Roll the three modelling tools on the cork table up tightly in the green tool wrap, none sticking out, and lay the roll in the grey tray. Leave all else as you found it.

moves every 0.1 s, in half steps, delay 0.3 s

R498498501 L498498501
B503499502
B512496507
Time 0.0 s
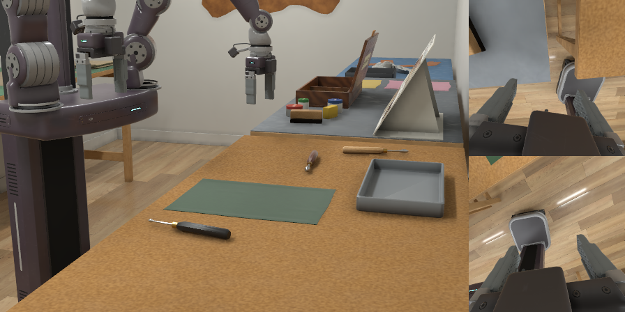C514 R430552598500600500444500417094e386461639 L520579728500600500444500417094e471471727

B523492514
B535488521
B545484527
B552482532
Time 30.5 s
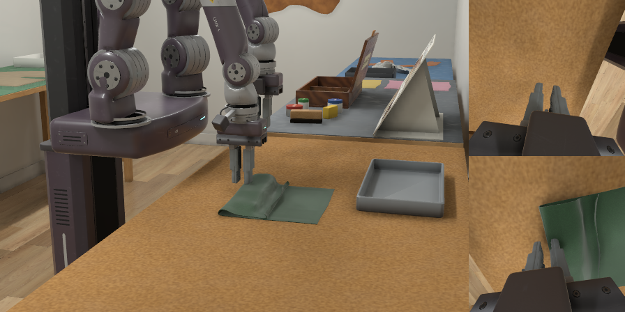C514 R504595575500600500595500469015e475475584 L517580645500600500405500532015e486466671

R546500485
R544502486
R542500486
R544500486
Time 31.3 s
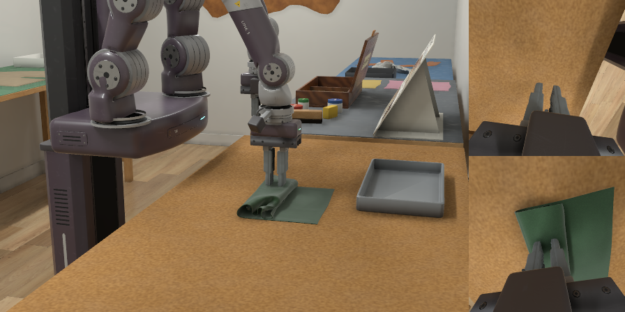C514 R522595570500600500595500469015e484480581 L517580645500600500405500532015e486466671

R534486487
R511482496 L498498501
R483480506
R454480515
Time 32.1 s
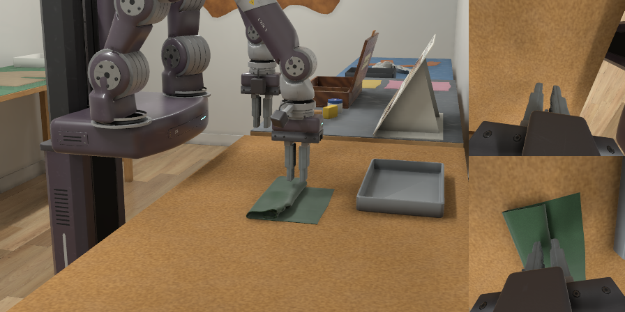C514 R530591567500600500595500469015e486481581 L517580645500600500405500532015e486466671

hold
R496498501
hold
hold
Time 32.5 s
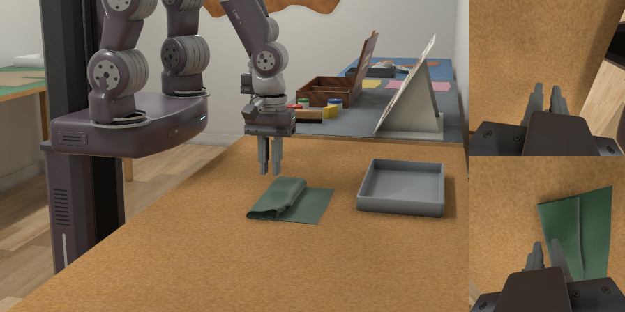C514 R518589571500600500595500469015e478476583 L517580645500600500405500532015e486466671

R498506501
R494518502
R494524502
R496522501
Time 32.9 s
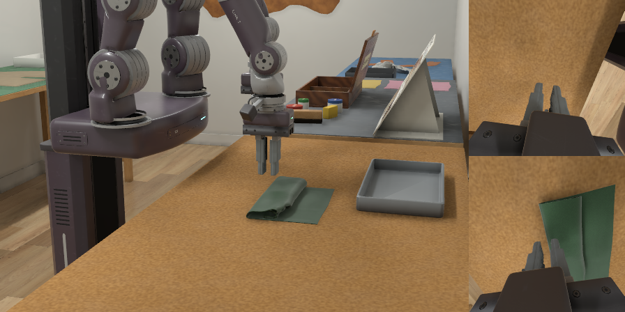C514 R517589571500600500595500469015e478475583 L517580645500600500405500532015e486466671

R498514501500502500500
R498506501
R504502499
R513500496
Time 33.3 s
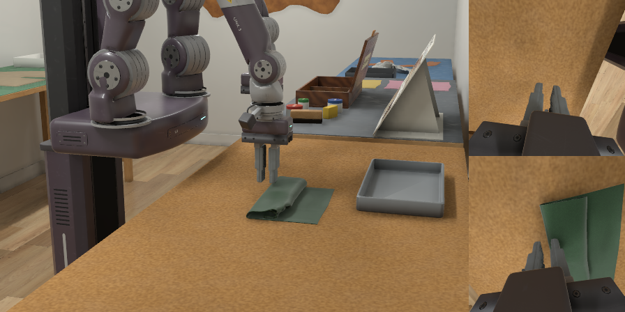C514 R517594571500600500595500469015e481478583 L517580645500600500405500532015e486466671

R527500491
R540500487
R546502485
R544502486
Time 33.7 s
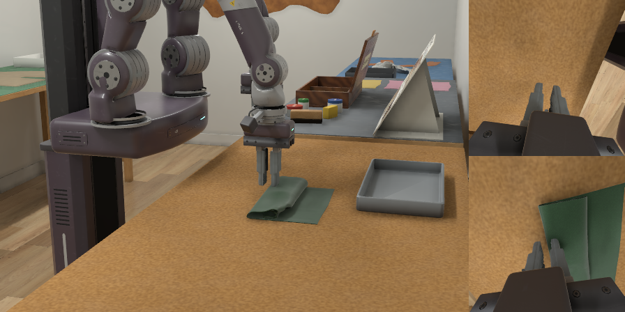C514 R518595571500600500595500468015e482479582 L517580645500600500405500532015e486466671

R544502486
R548502484
R548500484
R544500486
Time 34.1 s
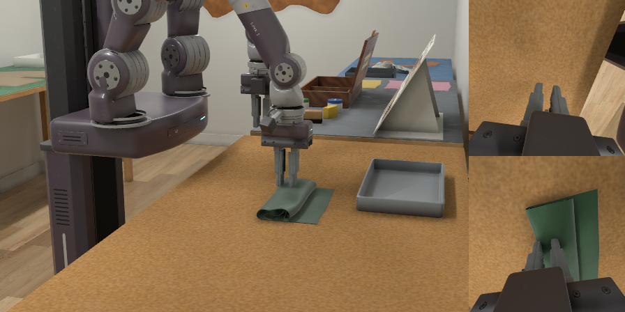C514 R528595568499600500595501468016e487482580 L517580645500600500405500532015e486466671

R542496486
R538492488
R525486492
R500480500
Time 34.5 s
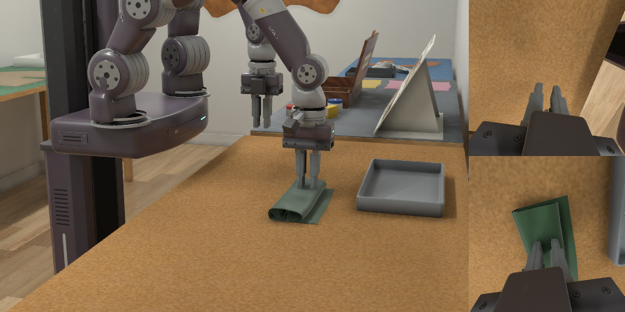C514 R538595564499600500595501468015e493487579 L517581645500600500405500532015e486466671

R468478511
R438480522
R430486525
R442490521
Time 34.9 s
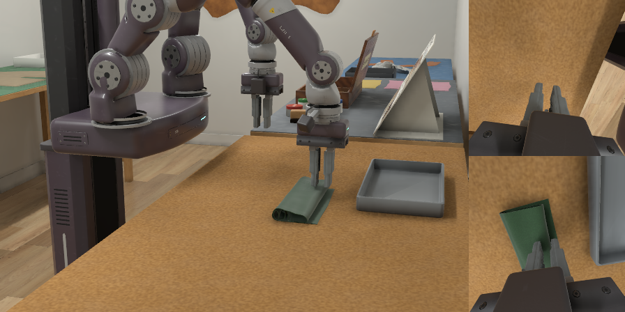C514 R543593562499600500595501468015e494488578 L517581645500600500405500532015e486466671

R462496512
R483498506
hold
hold
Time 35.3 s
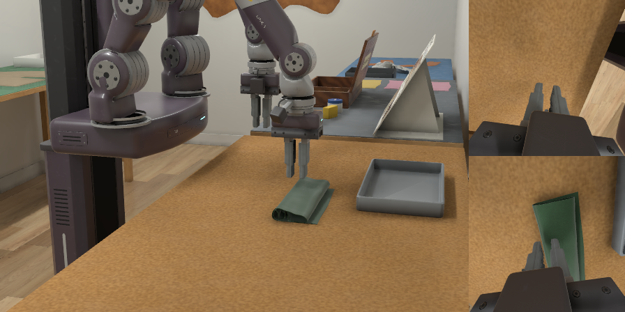C514 R530589567500600500595500468015e486480581 L517580645500600500405500532015e486466671

hold
R498504501
R500516500
R500522500500502500500
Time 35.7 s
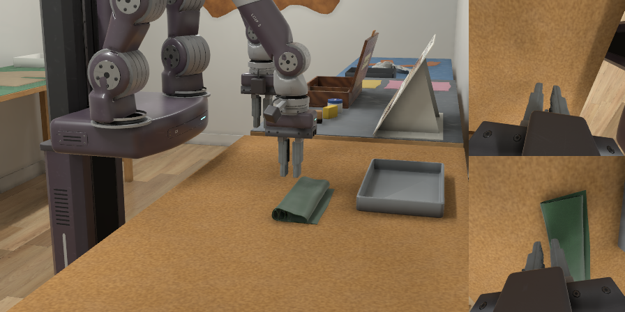C514 R528589567500600500595500468015e484480581 L517581645500600500405500532015e486466671

R499520503
R499514503
R498506501
R506502498
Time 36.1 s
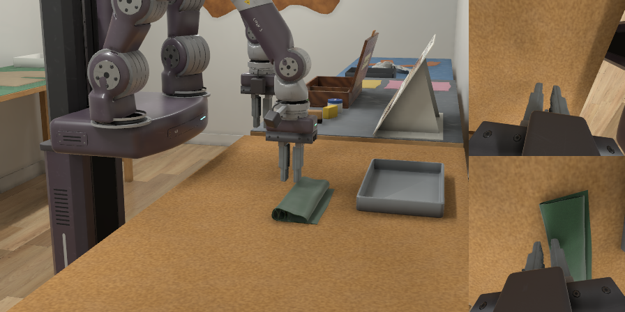C514 R529593567500600500594501467015e486482581 L517580645500600500405500532015e486466671

R517500494
R529500491
R537500486
R541502484
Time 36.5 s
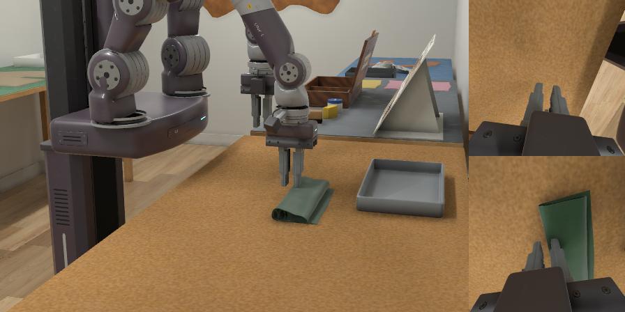C514 R529595567500600500594500467015e488483580 L517580645500600500405500532015e486466671

R546500485
R548500484
R547502483
R545498483
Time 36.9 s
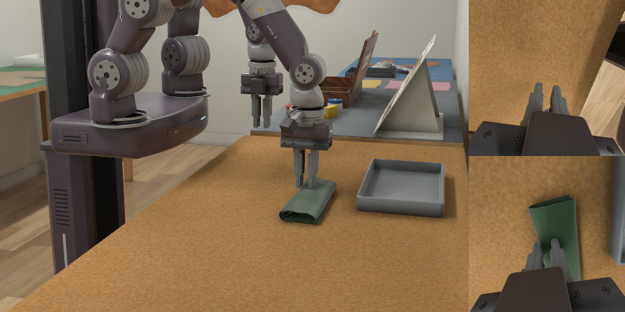C514 R537595564499600500594501467015e492486579 L517580645500600500405500532015e486466671

R542494486
R529486491
R508474498
R485468505499500498540
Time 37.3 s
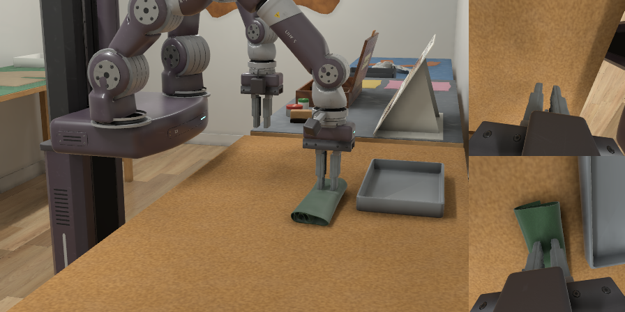C514 R548594561499600501594501467015e497492577 L517580645500600500405500532015e486466671

R468470512499500498540
R468480512500500500540
R485490507500500500529
hold
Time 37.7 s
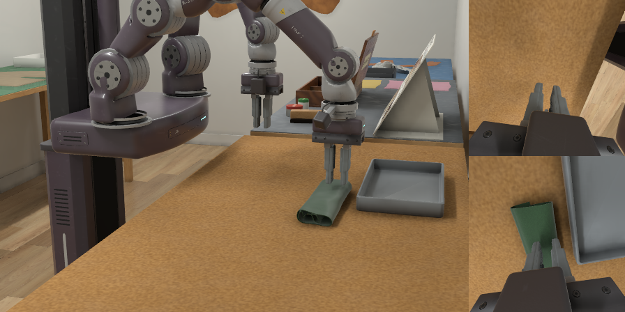C514 R550590560500600500594500467033e497491577 L517581645500600500405500532015e486466671

R500500500
hold
hold
hold
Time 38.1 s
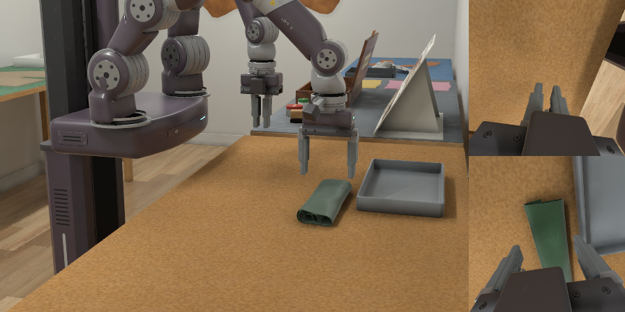C514 R546588561500600500594500467084e494487578 L517580645500600500405500532015e486466671

R500504500498500501496
R502512499
R504520499500500500495
R504528499
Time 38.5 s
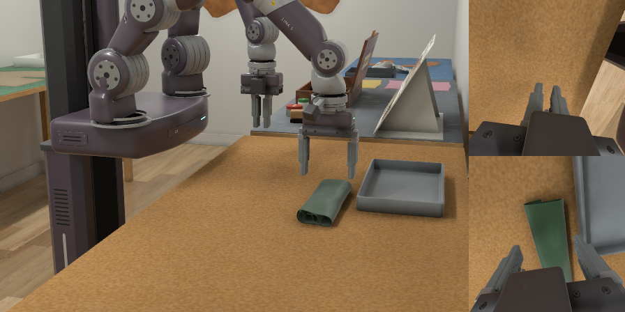C514 R546588561500600500594500467084e494487578 L517580645500600500405500532015e486466671

R500534500
R498534501
R498528501
R500518500
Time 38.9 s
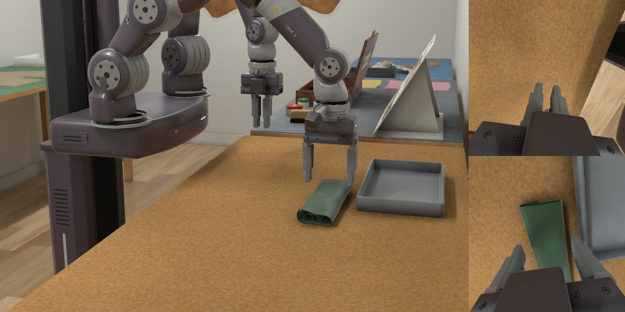C514 R547592561500600500594500467075e496490577 L517580645500600500405500532015e486466671

R498508501
hold
hold
R499498503500500500496
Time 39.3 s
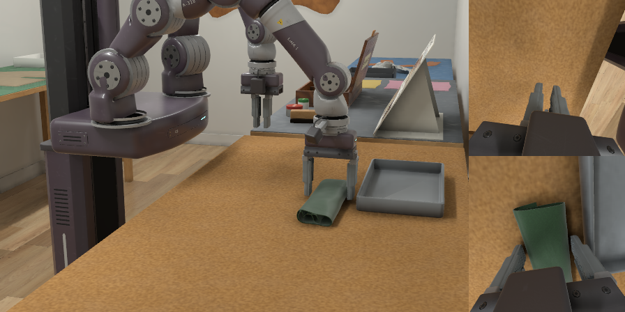C514 R547599561500600500594500467075e499494577 L517580645500600500405500532015e486466671

hold
R500498500500500500496
hold
R498498501500500500496
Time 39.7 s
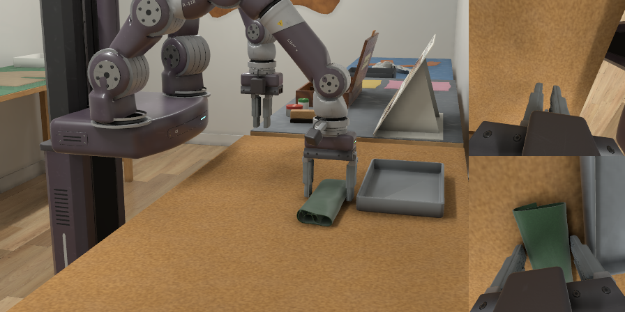C514 R547599561500600500594500467071e499494577 L517580645500600500405500532015e486466671

hold
R498498501500500500496
hold
R498498501500500500496
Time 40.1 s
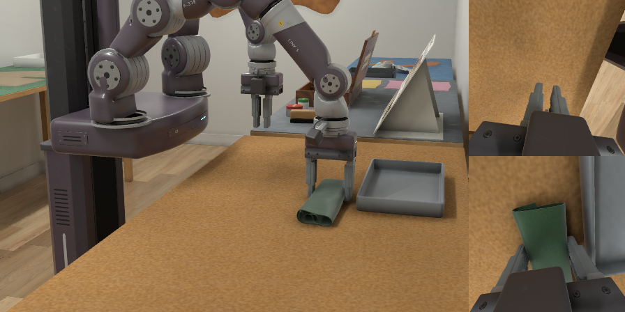C514 R547599561500600500594500467063e499494577 L517580645500600500405500532015e486466671

hold
R498498501500500500496
hold
R499498503500500500496
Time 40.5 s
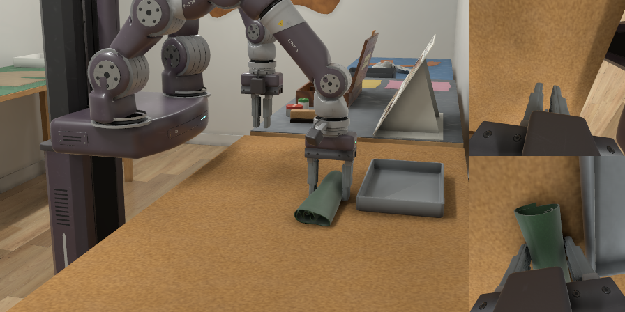C514 R547599561500600500594500467056e499494577 L517580645500600500405500532015e486466671

hold
R498498501500500500496
hold
R498498501499500498496
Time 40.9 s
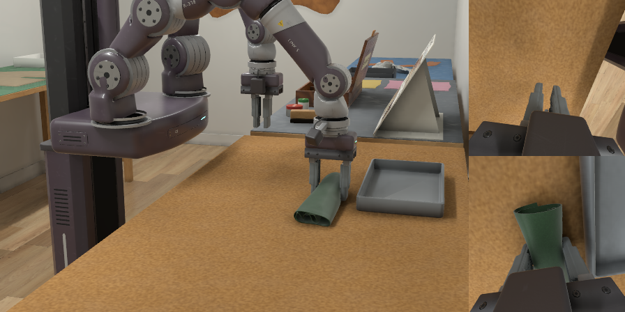C514 R547599561499600500594501467048e499494577 L517580645500600500405500532015e486466671

hold
hold
hold
hold
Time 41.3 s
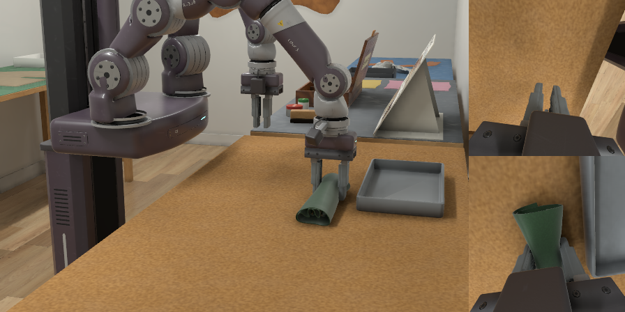C514 R547599561500600500594500467041e499494577 L517580645500600500405500532015e486466671

R498484501
R500472500500500500503
R500478500
R499490503500500500496
R499496503
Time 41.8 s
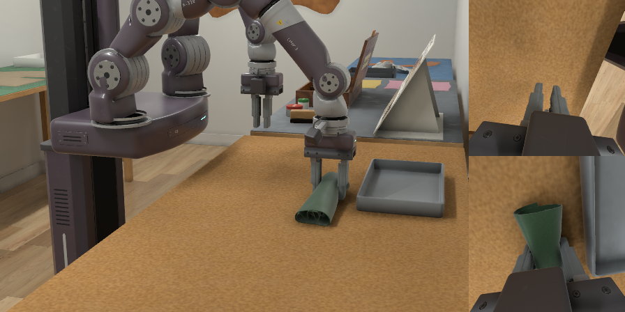C514 R547598561500600500594500467041e498493577 L517581645500600500405500532015e486466671

R498494501500500500496
hold
R498494501500500500496
hold
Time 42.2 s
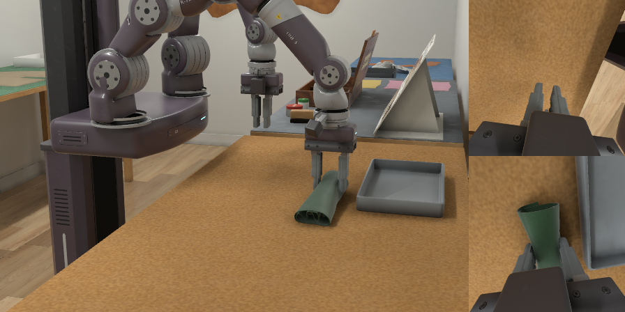C514 R547595561500600500594500467040e497492577 L517580645500600500405500532015e486466671

R498498501500500500496
hold
R498498501500500500496
hold
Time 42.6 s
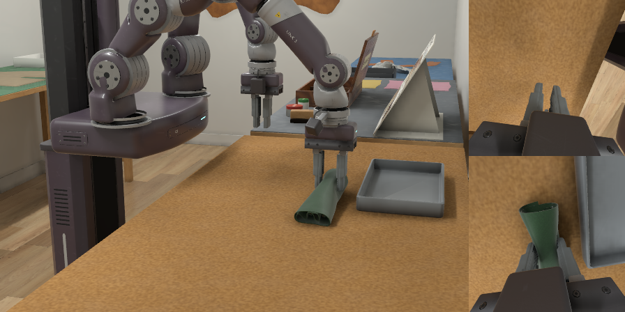C514 R547594561500600500594500467033e497492577 L517580645500600500405500532015e486466671

R499498503500500500496
hold
R498500501500500500496
hold
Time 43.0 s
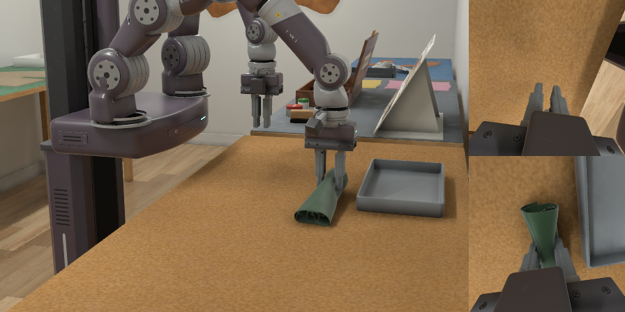C514 R547594561500600500594500467026e497492577 L517580645500600500405500532015e486466671

R498500501500500500496
hold
R498500501500500500492
R498492501
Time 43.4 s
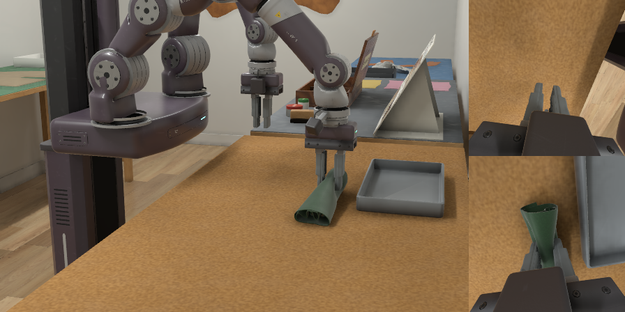C514 R548594561500600500594500467024e497492577 L517580645500600500405500532015e486466671

R498484501
R498470501
R499456503
R499446503
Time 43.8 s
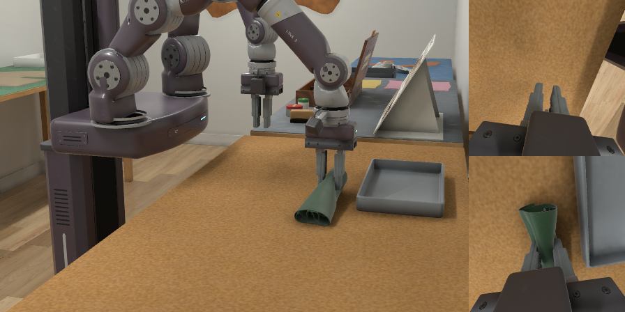C514 R548594561500600500594500467023e497491577 L517581645500600500405500532015e486466671

R499440503
R503440503
R510444505500500500500
R524450509499500496500
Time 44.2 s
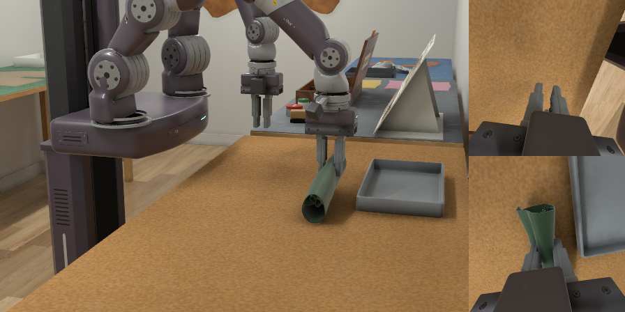C514 R548586561500600500594500467023e494487578 L517580645500600500405500532015e486466671

R541460516498500492500
R561472524496500489500
R578482531497498484500
R589488534498498480500
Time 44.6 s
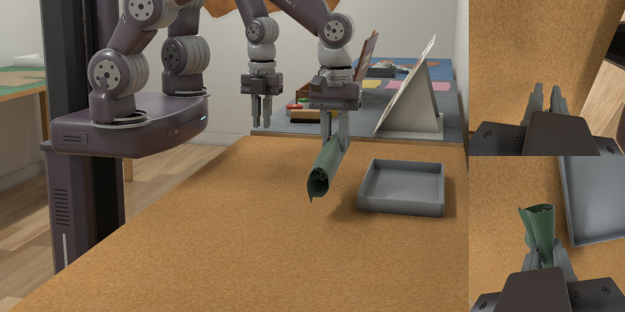C514 R550574562501600499594499467023e491483580 L517580645500600500405500532015e486466671

R595494534497498478500
R598496535496498476500
R596496536498498475500
R591496533499498477500
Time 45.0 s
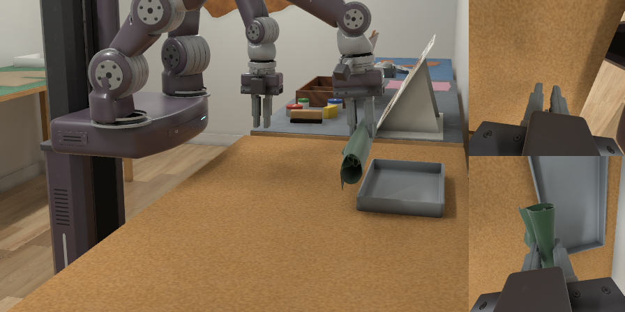C514 R567569568512599497594488468023e497487583 L517580645500600500405500532015e486466671

R584496531499498479500
R567496524500498481500
R545496517499500485500
R524496509
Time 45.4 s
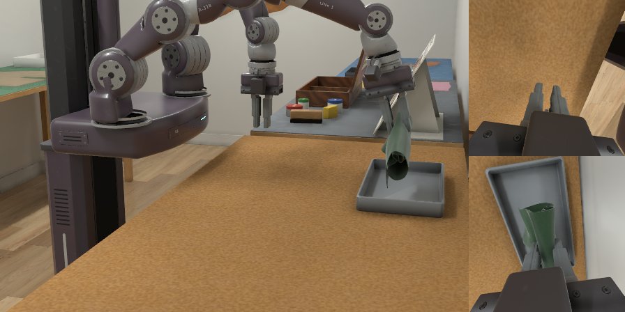C514 R588569575527596496591473469023e505496587 L517580645500600500405500532015e486466671

R508496504
hold
hold
hold
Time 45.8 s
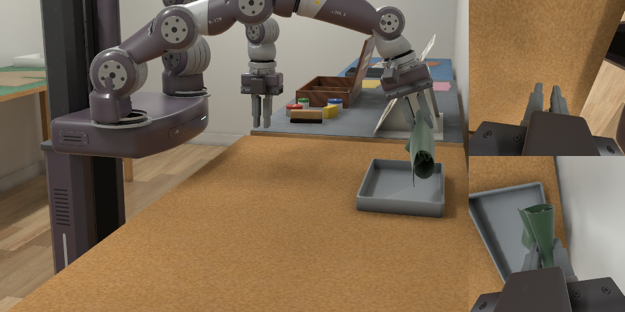C514 R599569579536593496588465470023e510503589 L517580645500600500405500532015e486466671

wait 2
R501504496
R504512492
R502526493
R499540496501500502500
